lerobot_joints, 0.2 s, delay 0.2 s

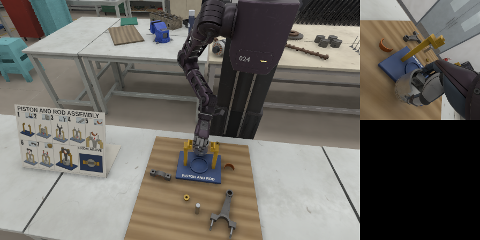R joints -40 27 -28 124 -30 -49 38, 198 -136 97, 3 -16 -99, 98 20 0, 59, tips 14 5 105, 18 77 106, 4 77 105, -10 74 102, -24 75 92. Torso joints 883. Base. Camera 792 -52 789, -70 -22 -68, -30 95 0
{"j1.pos": -40.3, "j2.pos": 27.5, "j3.pos": -27.9, "j4.pos": 123.8, "j5.pos": -30.0, "j6.pos": -49.5, "j7.pos": 38.4, "grip.pos": 73, "thumb_x.pos": 13.7, "thumb_y.pos": 5.0, "thumb_z.pos": 104.9, "index_x.pos": 17.8, "index_y.pos": 76.9, "index_z.pos": 106.4, "middle_x.pos": 3.6, "middle_y.pos": 76.7, "middle_z.pos": 105.2, "ring_x.pos": -10.4, "ring_y.pos": 73.7, "ring_z.pos": 102.5, "little_x.pos": -23.6, "little_y.pos": 74.6, "little_z.pos": 91.9, "t1.pos": 883.1, "forward.pos": 0.0, "left.pos": 0.0, "turn_left.pos": 0.0}

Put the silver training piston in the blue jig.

{"j1.pos": -28.0, "j2.pos": 25.3, "j3.pos": -29.5, "j4.pos": 119.9, "j5.pos": -21.4, "j6.pos": -55.0, "j7.pos": 32.9, "grip.pos": 55, "thumb_x.pos": 13.7, "thumb_y.pos": 37.0, "thumb_z.pos": 98.9, "index_x.pos": 17.7, "index_y.pos": 61.2, "index_z.pos": 106.4, "middle_x.pos": 3.6, "middle_y.pos": 62.7, "middle_z.pos": 103.2, "ring_x.pos": -9.8, "ring_y.pos": 69.4, "ring_z.pos": 102.4, "little_x.pos": -23.1, "little_y.pos": 75.4, "little_z.pos": 91.2, "t1.pos": 883.2, "forward.pos": 0.0, "left.pos": 0.0, "turn_left.pos": 0.0}
